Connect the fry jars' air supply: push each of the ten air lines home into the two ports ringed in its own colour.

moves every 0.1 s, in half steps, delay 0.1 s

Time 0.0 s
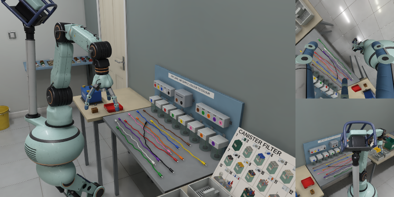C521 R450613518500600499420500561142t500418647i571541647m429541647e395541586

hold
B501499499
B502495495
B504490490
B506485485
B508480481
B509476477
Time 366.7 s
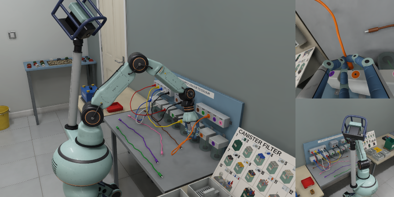C521 R568687573516593467546523586000t500499647i510507645m492502649e488579583

hold
hold
hold
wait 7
R503500504
R508498506499500502500
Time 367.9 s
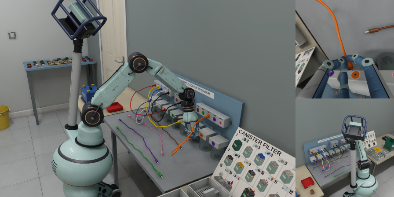C521 R568687573516593467546522586000t500499647i510507645m491502649e488579583

R510498507
R510498507
R508498506501500503500
R508498506
R510500503
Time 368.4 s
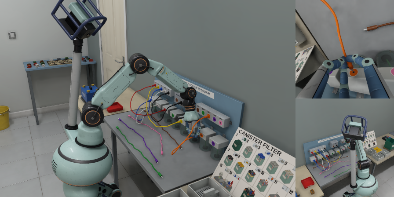C521 R571687574514593467545523586000t500499647i510507645m491502649e490581583

R511502501
R509504500
R508506502
R507502504
R505500503
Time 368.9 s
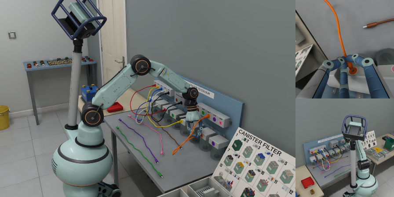C521 R573688575514593467546523586000t500499647i510507645m491502649e492583584

R505500503
R505500503t500526481i473484479m536483469
R509500504t500530477i469481473m539480462
R512498508t500533472i466479467m541480456
R513498509t500536468i463477461m544480450
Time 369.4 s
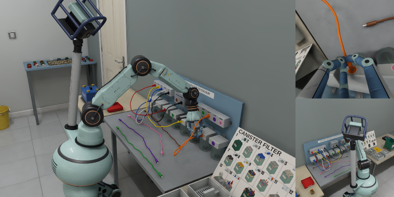C521 R574688576513593467546524586000t500499647i510507645m493499647e493584584

R518498509t500539463i460476454m546479442
R518500509t500540461i459475451m547480439
R500500500
hold
R502500501500500500500i460475452
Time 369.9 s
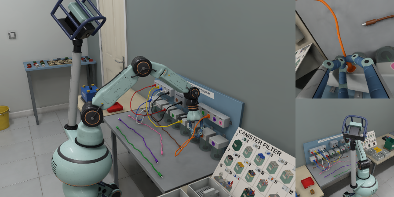C521 R574688576514593467545524586000t500499646i509507644m492497647e493584584

hold
hold
hold
hold
hold
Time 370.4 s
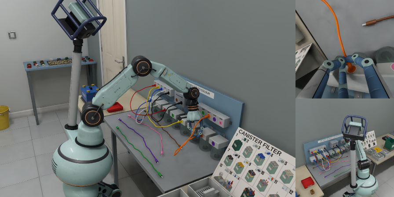C521 R575688576514593467546524586000t500499646i509507644m492497647e493584584

R504498502
R507498504499500497500
R509498504
R513498506
R516498508
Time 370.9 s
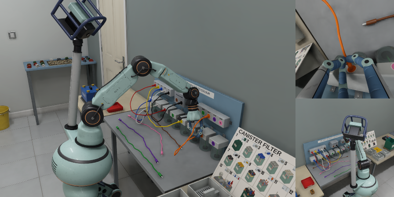C521 R575688576514593466546524586000t500499646i509506644m492497647e493584585

R520498510
R523500512i460476452
R526500515
R528498516
R527498513
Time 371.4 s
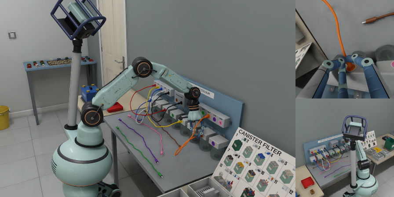C521 R576688577513593466546525585000t500498647i509506644m492496647e494586585

R504502502500500500500
hold
hold
hold
hold
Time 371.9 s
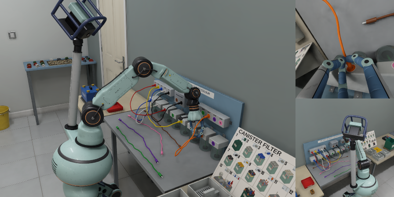C521 R576688577513593465546525585000t500499646i509506644m492496647e494586585

hold
hold
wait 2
R499500502t500539462i460476453m547481441
R492500498t500527476i469481469m538486460
R486500493t500499494i492494493m512501488
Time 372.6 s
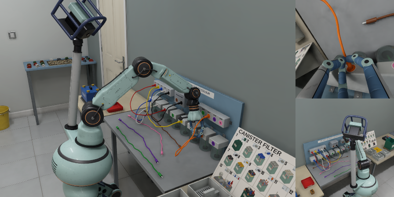C521 R576688577514593465546525585000t500499646i509506644m491496647e493585585

R480498490t500476500i513506502m488515499
R472494488t500472501i515508504m485517501
R473486491t500473504i519508504
R481470497t500490501i509504502m492508502
R488454501499502502500t500499500i502501500
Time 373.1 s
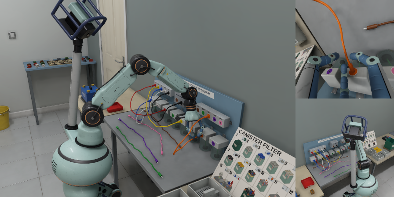C521 R570686575514593466546525585039t500471646i524514647m478512646e489580584

R488440501504514502500t500502500
R488430501505526503500
R488428501505534503500i499500500
R488430501508536502500
R486428497509538500500
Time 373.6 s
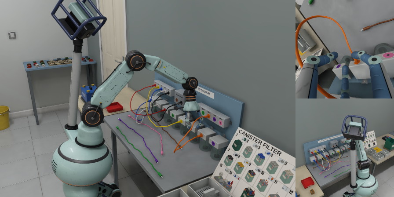C521 R567669575505594467562523575039t500472646i525514646m479516647e484575582

R482428496507538499500m495498500
R469444491507538499500
R455462487507538499500
R445484481508538497500m500501500
R439508478508538497500m501500500
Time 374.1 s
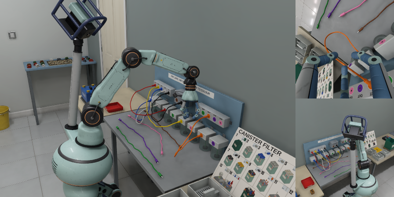C521 R558654573495597475585517550040t500472646i524514646m475514647e476569578

R440522477507538499500
R440528477507538499500
R442534478508538497500
R444538478506538496500
R447542480506538496500
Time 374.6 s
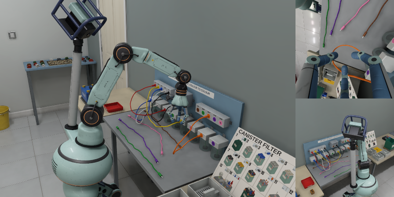C521 R541661567491598485598512518040t500472646i524514646m476514647e467563575

R451546482506538496500
R455550482506536496500
R457552483505538494500
R459552484504538493500
R459554484503536495500
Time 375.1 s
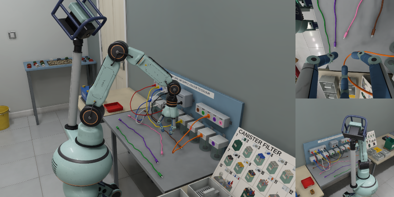C521 R528675562492599493598507482040t500472646i524514646m476514647e463561573

R459556484503536495500
R458556486504538493500
R460556487504538493500
R464558487502536492500
R470564487501532494500
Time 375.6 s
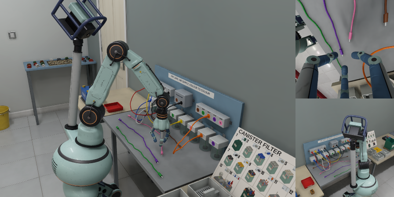C521 R517691558497600499586502449040t500472646i524514646m476514647e465562571

R476564490501526494500
R485558495500516496500
R496544498
R500524500500500500500
hold
